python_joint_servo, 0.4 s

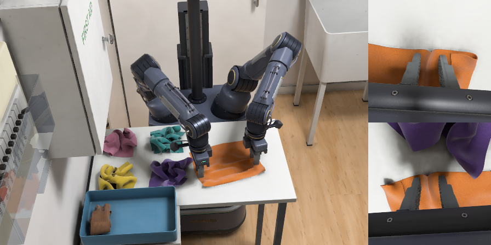R joints -21 48 8 67 -25 76 -67, 544 -20 894, 0 0 -100, -98 -21 0, 27. L joints 11 31 29 88 -35 73 -49, 496 190 894, 0 0 -100, 98 22 0, 26. Torso joints 396. Base. Camera 1709 -53 2169, -75 -1 -66, 3 100 -5
right.servo_j([-0.367, 0.834, 0.143, 1.170, -0.433, 1.330, -1.168])
right.gripper.move(0.027)
left.servo_j([0.190, 0.541, 0.501, 1.542, -0.619, 1.275, -0.856])
left.gripper.move(0.026)
torso.move(0.396)
base.move(0.000, 0.000, 0.000)

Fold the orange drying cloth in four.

right.servo_j([-0.367, 0.837, 0.143, 1.170, -0.433, 1.328, -1.168])
right.gripper.move(0.022)
left.servo_j([0.191, 0.543, 0.500, 1.544, -0.620, 1.272, -0.857])
left.gripper.move(0.022)
